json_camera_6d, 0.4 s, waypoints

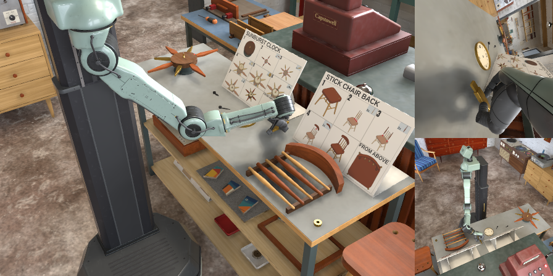R 306 -48 1852, 47 50 73, -55 -49 68, 4, tips 22 39 128, 24 72 130, 8 52 81, -13 49 73. Base. Camera 1105, -5 -80 -60
{"arm": {"position": [0.306, -0.048, 1.852], "rotation": [-0.693, 0.720, -0.041, -0.546, -0.487, 0.682], "gripper": 0.004, "thumb": [0.022, 0.039, 0.128], "index": [0.024, 0.072, 0.130], "middle": [0.008, 0.052, 0.081], "ring": [-0.013, 0.049, 0.073]}, "base": [0.000, 0.000, 0.000]}

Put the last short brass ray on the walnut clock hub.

{"arm": {"position": [0.305, -0.055, 1.847], "rotation": [-0.693, 0.720, -0.041, -0.546, -0.487, 0.682], "gripper": 0.000, "thumb": [0.023, 0.043, 0.126], "index": [0.025, 0.068, 0.128], "middle": [0.008, 0.053, 0.076], "ring": [-0.013, 0.050, 0.069]}, "base": [0.000, 0.000, 0.000]}
